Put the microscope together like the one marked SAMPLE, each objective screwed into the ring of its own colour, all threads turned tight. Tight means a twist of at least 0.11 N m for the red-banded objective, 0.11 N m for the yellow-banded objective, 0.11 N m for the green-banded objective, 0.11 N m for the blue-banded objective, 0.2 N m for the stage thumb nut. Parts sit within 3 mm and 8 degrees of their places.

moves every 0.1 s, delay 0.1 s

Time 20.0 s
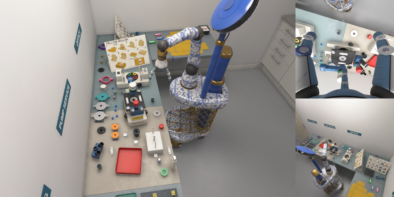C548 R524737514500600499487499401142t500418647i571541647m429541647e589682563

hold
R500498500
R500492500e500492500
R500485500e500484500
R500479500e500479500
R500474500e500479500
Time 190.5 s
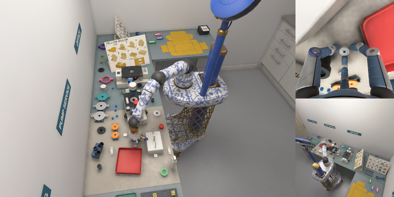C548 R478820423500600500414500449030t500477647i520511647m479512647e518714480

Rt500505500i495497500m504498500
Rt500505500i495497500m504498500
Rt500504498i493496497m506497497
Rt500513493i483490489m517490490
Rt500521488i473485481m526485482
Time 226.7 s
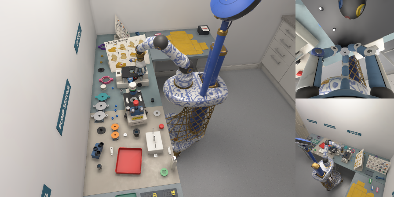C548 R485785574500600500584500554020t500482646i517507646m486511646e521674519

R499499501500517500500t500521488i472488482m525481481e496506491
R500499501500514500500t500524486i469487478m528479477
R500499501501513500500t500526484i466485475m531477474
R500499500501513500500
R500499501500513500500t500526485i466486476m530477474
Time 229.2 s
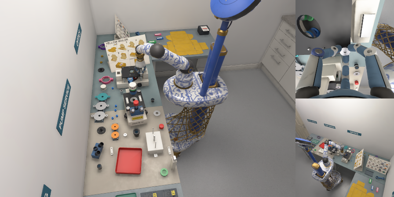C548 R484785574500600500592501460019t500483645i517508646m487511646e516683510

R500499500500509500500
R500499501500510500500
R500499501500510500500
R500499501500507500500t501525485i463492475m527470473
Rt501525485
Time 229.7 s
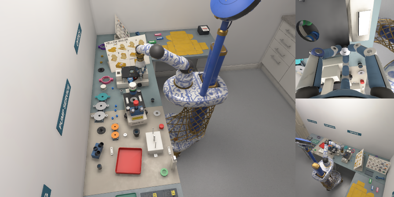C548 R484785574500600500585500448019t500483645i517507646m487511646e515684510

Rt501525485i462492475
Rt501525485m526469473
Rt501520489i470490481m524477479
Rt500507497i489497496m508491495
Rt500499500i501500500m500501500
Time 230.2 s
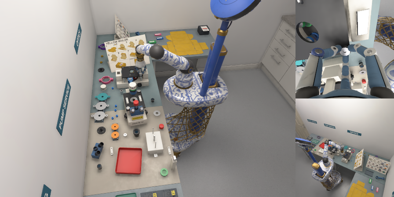C548 R484785574500600500585500447020t500483645i517508646m486511646e515684510

Rt500499500m499500500
Rt500498500i501501500m499500500
Rt500498500i501501500m499500500
Rt500494500i504503500m494501500
Ri504504500m492501499
Rm493500499
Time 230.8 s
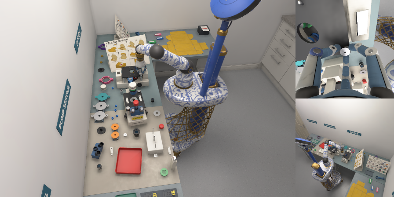C548 R484785575500600500584500446027t500478646i520509646m483514647e515684509

Rt500498501m496500500
hold
Ri501501500
Rm500499500
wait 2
R501484499t500499500i501501500
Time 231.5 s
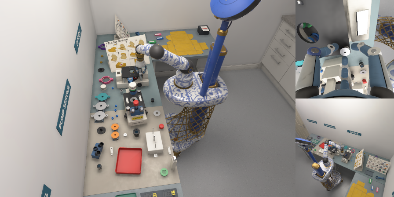C548 R484785575500600500584500446038t500474647i523513646m476514647e515684509

R500466498e515488493
R499452493500496500500e522483490
R497445488500489500500t500499500e529479490
R496445479500476500500e535476493
R494447471500464499500
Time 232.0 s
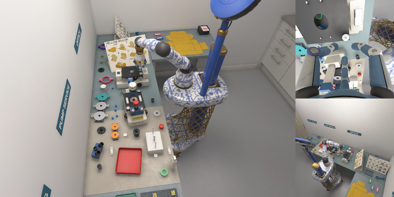C548 R484763571499600501590501457039t500473647i524514646m476513646e525677506

R493455464500458499500
R492463461499455499500m500501500
R491472459499454499500
R491478458499454499500
R491483458499454500500
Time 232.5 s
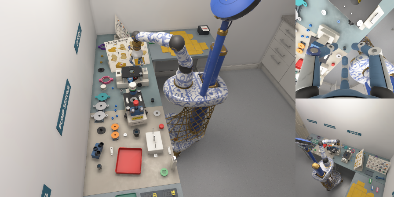C548 R480742551499600501594500535040t500472647i524514646m476514647e545665505

R492486460499455500500
R492489460500455500500
R492492461500456500500
R492494462499456500500
R492495463499455499500
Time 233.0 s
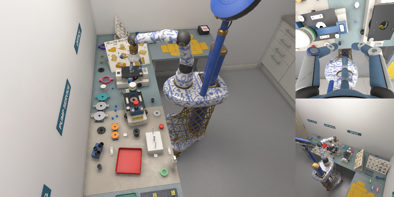C548 R475736528499600501535500594040t500472647i524514646m476514647e554660510

R493496464499455500500
R493498464499456500500
R493498465499456500500e494504494
R492499465500455500500
R492500464500454500500
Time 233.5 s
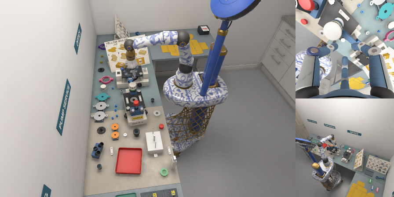C548 R471734507499600501446499584040t500472647i524514646m476514647e552661510

R493500465499455500500
R493500465499455500500
R493500465499455500500
R493500465500455500500
R493500465500455500500
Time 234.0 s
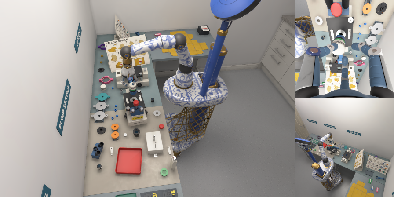C548 R467734488499600501401499515040t500472647i524514646m476514647e547664506

R492500465499454500500e487511488
R492500466499455499500
R493500464500455500500
R493501465500456500500
R493503465499455500500
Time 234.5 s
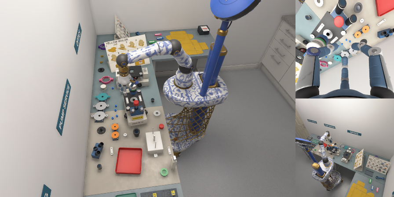C548 R464734468499600501424500436040t500472647i524514646m476514647e539671500

R492507465499455500500
R493514466499455500500
R494521468500454500500
R494528473500455500500
R494533477499455500500e489518488
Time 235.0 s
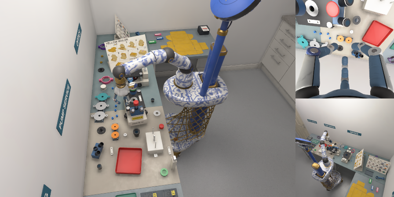C548 R460744450500600501499501400040t500472647i524514646m476514647e529682494

R496537481499455500500e491516490
R497540484499455500500e491516493
R497545486500455500500
R497548488500456501500
R498553491499456501500
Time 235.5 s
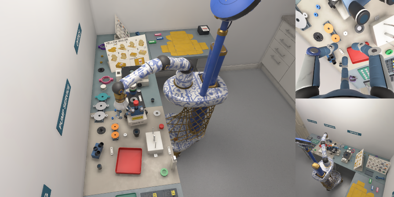C548 R458767442499600500574501433040t500472647i524514646m476514647e523692489

R499557493499457500500
R499559495500465500500
R499559496500474500500
R499550497499486501500
R499539499
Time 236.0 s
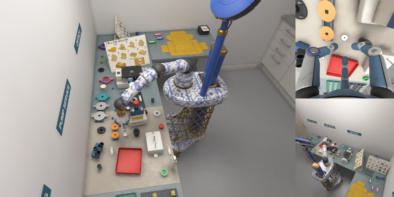C548 R457798439500600500599500484040t500472647i524514646m476514647e516705486

R500526500
R500516500
R500511500500500500500
R500509500
R500505500
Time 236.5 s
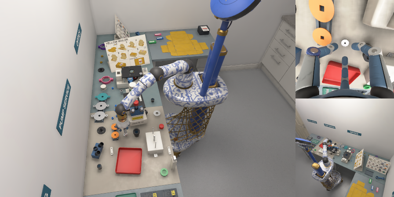C548 R457807438499600500599501484040t500472647i524514646m476514647e515710485

hold
hold
R500500500
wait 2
R501509500
R502519500
R501523500e500513495
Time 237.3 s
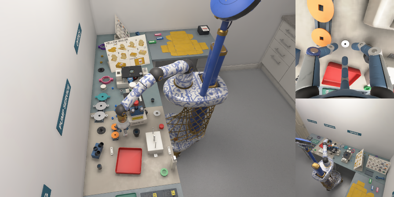C548 R457811438499600500599501484040t500472647i524514646m476514647e514713485

R500520500
R500516500
R500512500
R500506500
hold
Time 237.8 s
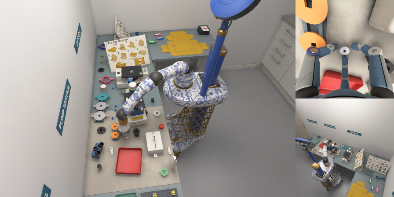C548 R457820438499600500599501484040t500472647i524514646m476514647e513718483

hold
Rt500503500i498499500m502498500
Rt500505500i496498500m504497500
Rt500505500
Rt500505500i496498500m504497500
Rt500505500i496498500m504497500
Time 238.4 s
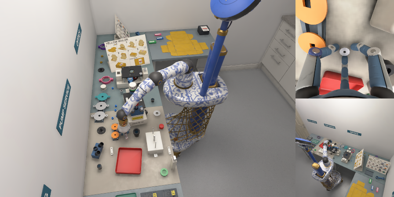C548 R457820438499600500599501484032t500476647i522512646m479512647e513718483

Rt500505500i496498500m504498500
Rt500505500i496498500m504498500
Rt500501500i496498500m501500500
Rt500505498i494496498m506496497
Rt500514493i484490491m517489490
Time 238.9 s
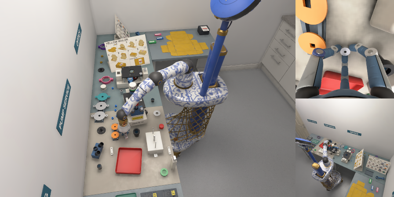C548 R457820438499600500599501484024t500481647i518510647m482510647e514718483

Rt500522488i475485483m527484482
Rt500523486i472484480m528484480
Ri473485481m527484481
Rt500522487
Rt500521488
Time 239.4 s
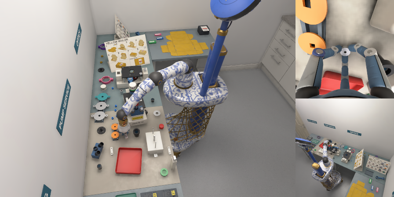C548 R457820438499600500599501484020t500484646i516509646m485510646e513718483

hold
hold
R500488500
R500474501
R500458501
R500448502500501500500
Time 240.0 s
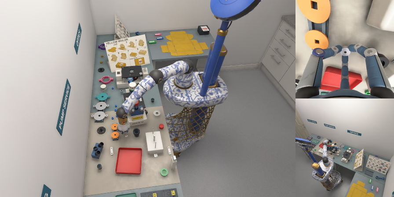C548 R457810438499600500599501484020t500484646i516509646m485510646e515711484

R500440502500502500500
R501438504501503500500
R500438506501503500500
R500438507500504499500e511474509
R500438510500504499500e511476510
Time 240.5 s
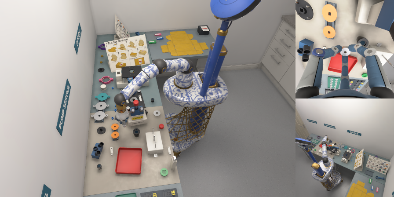C548 R457780441498600500598502479020t500484646i516509646m485510646e519697489

R501438513500504499500e510477512
R501441518500505499500i472486481m526482481
R500443524501505500500
R500449534501506500500
R500457543500506499500
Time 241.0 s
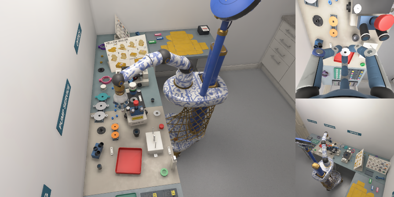C548 R458746453498600500595501470020t500484646i515510646m484509646e526680499

R500471553500506499500
R500484559501506500500
R500489562501506500500
R500490561500505499500t500521489i474484481m527484481
R500491563500506499500
